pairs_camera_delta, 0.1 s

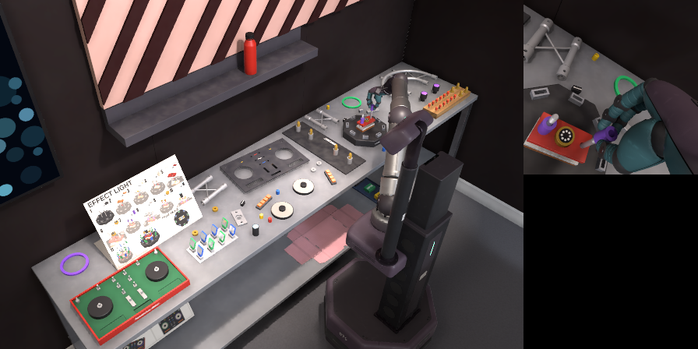R 559 -344 2517, -2 72 69, -54 -59 60, 9, tips 15 33 124, 24 57 125, 6 57 125, -10 43 55, -22 42 51. Base. Camera 1588, -1 -75 -67

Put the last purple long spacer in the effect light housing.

position x=+0 y=+3 z=+3 grip=-9 thumb thumb_x=+1 thumb_y=+12 thumb_z=-3 index index_x=-2 index_y=-7 index_z=-3 middle middle_x=+0 middle_y=-5 middle_z=-2 ring ring_x=+0 ring_y=+0 ring_z=+0 little little_x=+0 little_y=+0 little_z=+0
